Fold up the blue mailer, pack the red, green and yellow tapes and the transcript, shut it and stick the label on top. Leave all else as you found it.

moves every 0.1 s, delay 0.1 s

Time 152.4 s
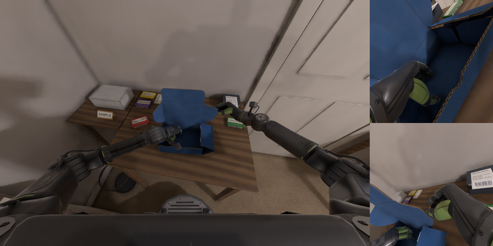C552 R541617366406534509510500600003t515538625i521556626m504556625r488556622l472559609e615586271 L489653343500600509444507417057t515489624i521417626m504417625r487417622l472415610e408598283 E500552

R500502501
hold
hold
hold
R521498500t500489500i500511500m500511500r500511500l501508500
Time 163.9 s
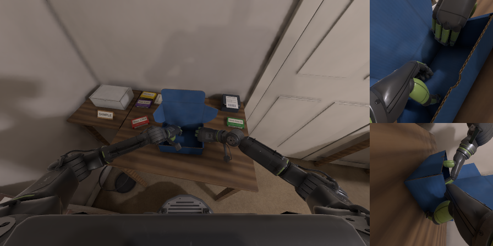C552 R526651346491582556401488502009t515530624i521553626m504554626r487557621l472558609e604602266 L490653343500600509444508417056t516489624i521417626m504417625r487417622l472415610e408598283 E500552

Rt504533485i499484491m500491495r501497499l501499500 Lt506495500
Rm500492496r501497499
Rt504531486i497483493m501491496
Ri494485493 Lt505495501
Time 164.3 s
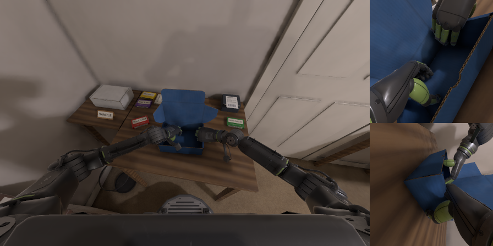C552 R526651346492582557401488503003t516534623i526552624m504553625r488555620l473557609e604602266 L489653343500600509444508417057t516489624i521417626m504417625r487417622l472415610e408598283 E500552

Ri496484493
Rt504531485i499483492
hold
R503510499t502524491i496487494m500493497
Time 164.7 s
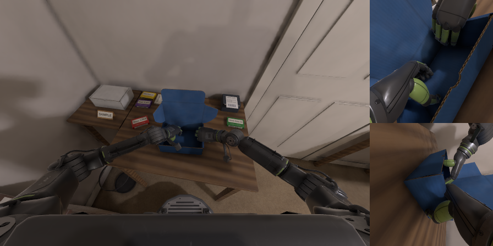C552 R526651346492582557401488503003t516535623i523553625m505553625r488555620l473557609e604602266 L489653343500600509444508417057t515489624i521417626m504417625r487417622l472415610e408598283 E500552

R503502500t501508498i500495498m500497499r500499500
R503495500t501499500i502500500m500501500r500501500l500501500
R503495500t500497500i502503500m500503500r500503500l500504500
R503496500t500495499i502504499m500504499r500504500l500506500
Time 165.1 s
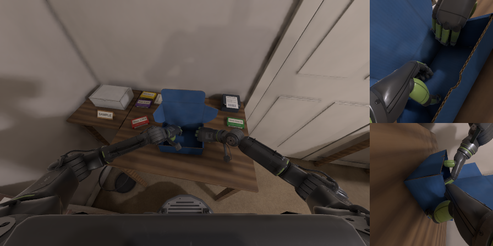C552 R526651345493582556401489502006t516534624i524554626m505555626r488556621l473557609e604602265 L490653343500600509444508417058t515490624i521417626m504417625r487417622l472415610e408598282 E500552

Rt499490500i501511499m500512499r500510500l499511500
Rt499494501i498514499m500511499r500510500
Rt499498501i496511500r499507501
Ri496503500m499502500 Lt505493500
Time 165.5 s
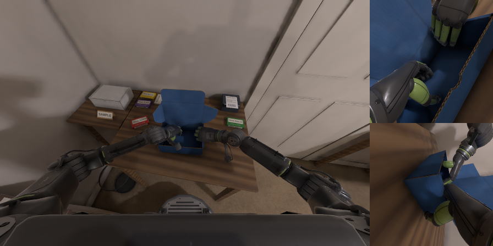C552 R527650345492581558401489502027t515525624i525568625m505567625r488566621l472569609e605601265 L489653343500600509444508417058t515490625i521417626m504417625r487417622l472415610e408598283 E500552

R499493498498500500500t500498500i497501500m499502500r500503500l500503500
R499479494495501499500
R499470492493501499500r500502500
R499468491492501499500
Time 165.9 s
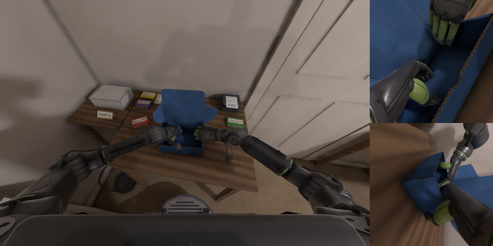C552 R526643343493584554401490503031t515524624i521570625m504569625r488570621l472572609e606599266 L489653343500600509444508417058t515490624i521417626m504417625r487417622l472415610e408598282 E500552

R501469493492503503500 Lt505493501
R503470493493505510500
R507472495493507514500t500505500i500497500m500496500r500495500l500495500
R511476497493508515500 Lt505492501
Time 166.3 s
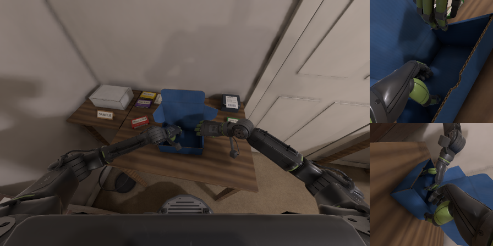C552 R527632339489588546402484508031t515524624i521570625m504570625r487570622l472572609e610596266 L489653343500600509444508417058t515490624i521417626m504417625r487417622l472415610e408598282 E500552

R513482500492508514500t500505500m500496500r500495500l500495500
R514487503490509512500t500504500i500497500m500496500r500495500l500495500
R515491505488509511500t500504500m500496500r500495500l500495500 Lt506492500
R517493505488509512500i500497500m500496500r500495500l500495500
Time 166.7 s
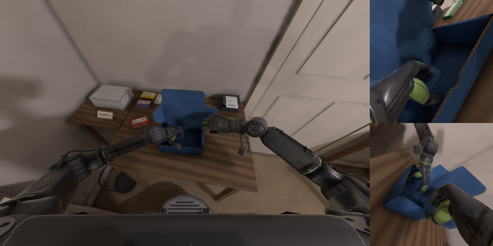C552 R533622339474590536410464526020t515530624i521566625m504564625r487563622l472565609e616592260 L489653343500600509444508417057t515490625i521417626m504417625r487417622l472415610e408598283 E500552

R518494506488509512500t500504500i500497500m500496500r500495500l500496500
R518494506488509511500t500504500m500496500r500496500l500496500
R518494505488509511500t500504500i500497500m500496500
R518495505488509511500t500504500m500496500
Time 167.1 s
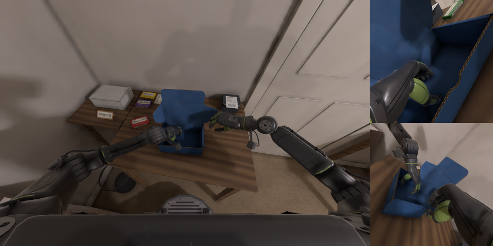C552 R539620340463590525421456543012t515534624i521563625m504560625r487558622l472560609e618590258 L489653343500600509444507417057t515490624i521417626m504417625r487417622l472415610e408598283 E500552

R518495506488508511500i500497500
R518495505488508511500i500497500
R517494506488509511500
R515495507488509511500i500497500
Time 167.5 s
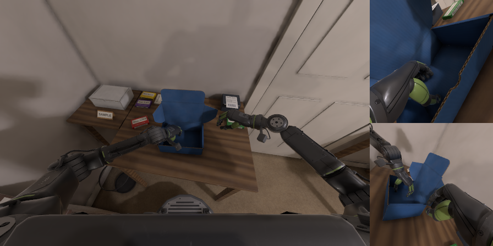C552 R547617341450586514436453561005t515538624i521560625m504556625r487557622l472558609e620589254 L489653343500600509444507417057t515490624i521417626m504417625r487417622l472415610e408598283 E500552

R513496508488509511500i500497500
R511497509489509511500t500503499i500501500
R509499511489509511500t500508498i500499500m500498500
R507500513488509511500t500501500i500501500m501500500
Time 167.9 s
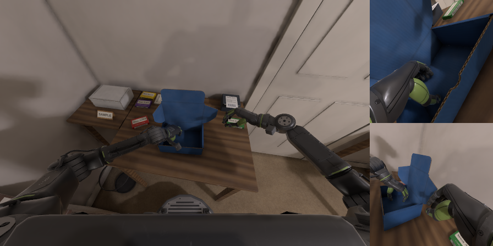C552 R553615344437577507454455577003t515538624i521557625m504556625r487557622l472558609e620589253 L489653343500600509444507417057t515490624i521417626m504417625r487417622l472415610e408598283 E500552

R505500515488509511500t500503499i500497500m500499500 Lt507492500
R503501516488509511500t500495501i500498500m500501500
R501502517488509511500 Lt507491500
R499503518489509511500
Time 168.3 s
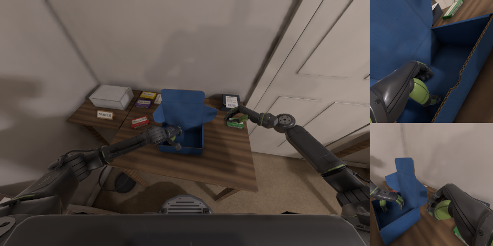C552 R555614349425566504472464589000t515542623i521556625m504555625r487557622l472558609e618591255 L489653343500600509444507417057t515490624i521417626m504417625r487417622l472415610e408598282 E500552

R498504519489509511500
R498504519488509511500
R498504519488509511500
R497504519488509512500
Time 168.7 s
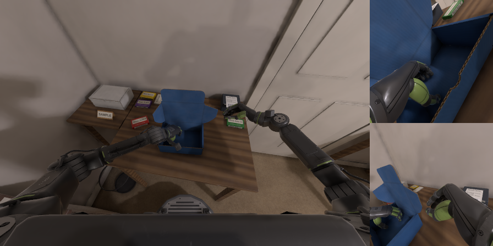C552 R555615358414551504492480598003t515538624i521556625m504556625r487557622l472558609e614594261 L489653343500600509444507417057t515490624i521417626m504417625r487417622l472415610e408598282 E500552

R496504517488509511500
R494504514488509511500
R483503511491507509500 Lt507491501
R466504506496504504500
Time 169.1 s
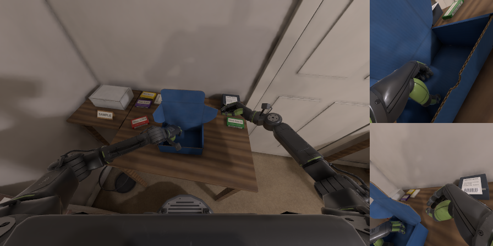C552 R552616365407536508508497600003t515538624i521556625m504556625r487557622l472558609e611596264 L489653343500600509444507417057t515490624i521417626m504417625r487417622l472415610e408598282 E500552

R465503503e495500510
R481501502
R496500501
hold
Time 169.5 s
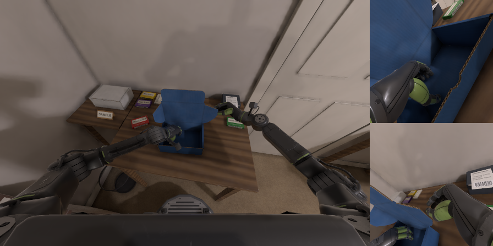C552 R541617366407534509510499600003t515538624i521556625m504556625r487557622l472558609e610596267 L489653343500600509444507417057t515490625i521417626m504417625r487417622l472415610e408598282 E500552

hold
R497500487499500500500
R495500474
R495501474
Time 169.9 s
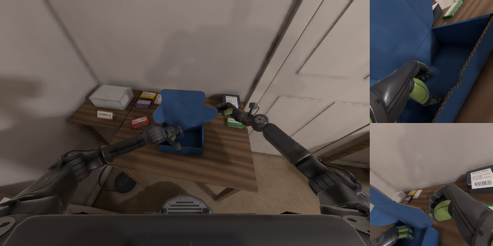C552 R541617364407534509510500600002t515538624i521556625m504556625r487557622l472558609e611595265 L489653343500600509444507417058t515490625i521417626m504417625r487417622l472415610e408598282 E500552

R495500480 Lt506490500
R492500481
R488500480t500498501
R483500481t500497501
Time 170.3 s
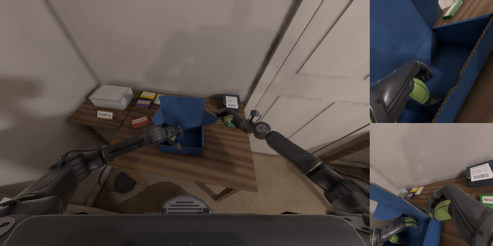C552 R538617352407534510510500599000t515541623i521556625m504556625r487557622l472558609e617591258 L489653343500600509444507417058t515490625i521417626m504417625r487417622l472415610e408598282 E500552

R479501484t500495502
R479500490t501493502
R478499494500499500500t501492502e499495510
R478499497t501493502e489517499
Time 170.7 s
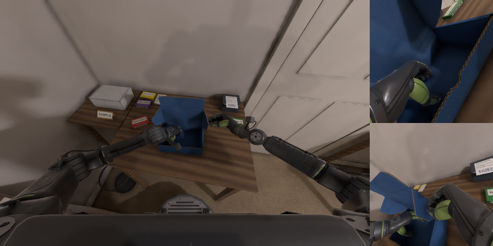C552 R531617347407534509510500600000t514541624i521556625m504556625r487557622l472558609e619587260 L489653343500600509444507417057t515490625i521417626m504417625r487417622l472415610e407598283 E500552

R478500501t501497501
R478501505t500502500i500500501
R484500506t500503499 Lt507491500
R493501505
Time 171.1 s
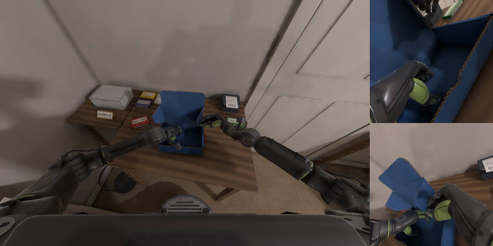C552 R522617346406534509509500600005t515535625i521554625m504556625r487557622l472558609e613595260 L489653343500600509444507417057t515489625i521417626m504417625r487417622l472415610e408598283 E500552

R508501501500501500500i501502500
R520501496500500500500
R524501499i501503501
R522500506500501500500i500503501e510488497
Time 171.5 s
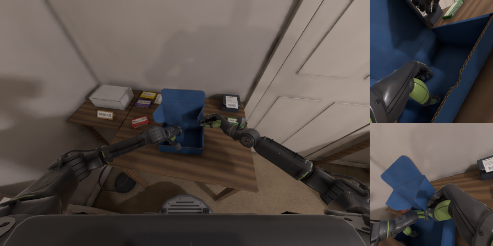C552 R526617346406534509509499600003t515537624i521555625m504556625r487557622l472558609e618588262 L489653343500600509444507417057t515489624i521417626m504417625r487417622l472415610e408598283 E500552

R520500508e498512484
R515498502499500498500t500489500i500514500m500512500r500511500l500509500e502503489
R509490496501500494500i500511500e512483498
R505485492501501492500l500509500e513482496
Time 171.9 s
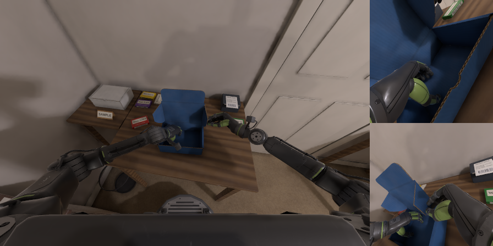C552 R533617347407535510510500599009t515535624i521560626m504558625r487559622l472560609e618589257 L489653343500600509444507417057t515489624i521417626m504417625r487417622l472415610e408598283 E500552

R504485491501501492500l500505500e507494490
R504482490502502490500i500500499e503501486
R504476488503503486500
R503471488503503483500t500497500i500502500m500503500r500503500l500503500
